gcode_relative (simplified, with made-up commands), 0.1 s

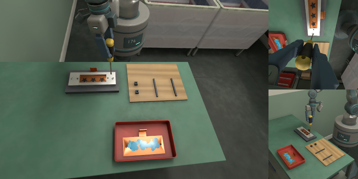R 420 -275 208, 16 11 -98, -75 65 -5, 31. Base. Camera 818 -426 604, -41 33 -85, 47 88 11

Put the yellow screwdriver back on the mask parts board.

G91 G1 X0.4 Y1.5 Z0.2 A0.0 B0.0 C-0.3 S0.2
